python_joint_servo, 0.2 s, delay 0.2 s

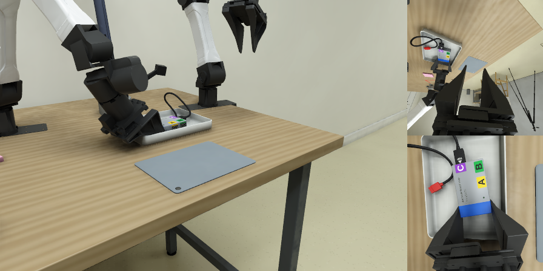R joints 41 16 123 28 62 118, 258 29 21, -16 49 -86, 95 30 -1, 60. L joints -9 -22 104 83 67 -67, 263 302 202, 30 -35 -89, 86 50 10, 36. Camera 949 -218 263, -82 46 -34, 49 87 1
right.servo_j([0.724, 0.274, 2.140, 0.494, 1.074, 2.051])
right.gripper.move(0.060)
left.servo_j([-0.155, -0.392, 1.813, 1.451, 1.171, -1.165])
left.gripper.move(0.036)

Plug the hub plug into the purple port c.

right.gripper.move(0.075)
